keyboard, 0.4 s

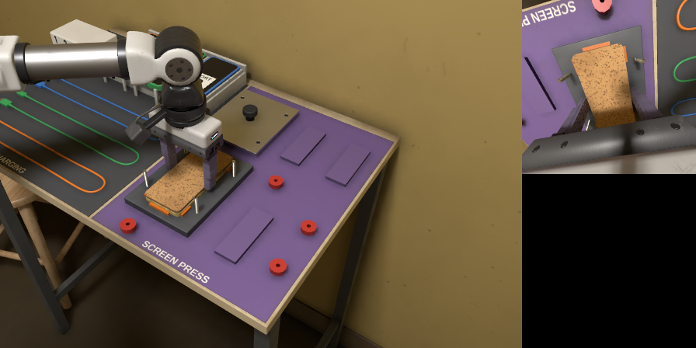R -106 583 611, 0 100 1, -84 -1 54, 73. Base. Camera 1471, 2 69 72, 100 -3 0

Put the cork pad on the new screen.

> z12
